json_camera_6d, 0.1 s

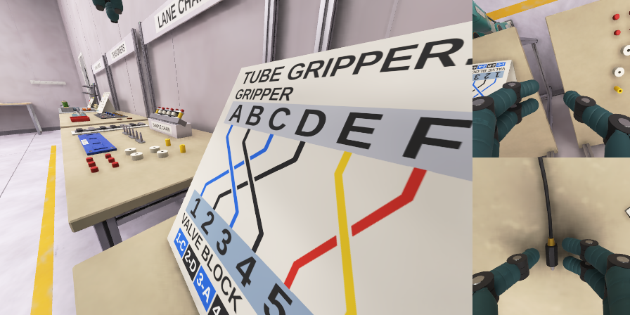R 374 183 88, 1 93 36, -100 -3 9, 25, tips 0 -22 145, 12 20 146, -12 20 146. L -205 -247 272, -2 94 35, -45 -32 84, 27, tips 0 22 146, 12 -21 147, -12 -21 147. Base. Head 46 20. Camera 224, 0 -94 -35
{"right": {"position": [0.374, 0.183, 0.088], "rotation": [-0.093, 0.363, -0.927, -0.996, -0.028, 0.089], "gripper": 0.025, "thumb": [0.000, -0.022, 0.145], "index": [0.012, 0.020, 0.146], "middle": [-0.012, 0.020, 0.146]}, "left": {"position": [-0.205, -0.247, 0.272], "rotation": [-0.894, 0.140, -0.425, -0.447, -0.318, 0.836], "gripper": 0.027, "thumb": [0.000, 0.022, 0.146], "index": [0.012, -0.021, 0.147], "middle": [-0.012, -0.021, 0.147]}, "base": [0.000, 0.000, 0.000], "head": [0.799, 0.353]}

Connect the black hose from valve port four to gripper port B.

{"right": {"position": [0.374, 0.193, 0.091], "rotation": [-0.091, 0.368, -0.925, -0.996, -0.027, 0.088], "gripper": 0.015, "thumb": [0.000, -0.017, 0.144], "index": [0.012, 0.016, 0.146], "middle": [-0.012, 0.018, 0.146]}, "left": {"position": [-0.205, -0.247, 0.273], "rotation": [-0.894, 0.140, -0.425, -0.447, -0.318, 0.836], "gripper": 0.027, "thumb": [0.000, 0.022, 0.146], "index": [0.012, -0.021, 0.146], "middle": [-0.012, -0.022, 0.146]}, "base": [0.000, 0.000, 0.000], "head": [0.798, 0.353]}
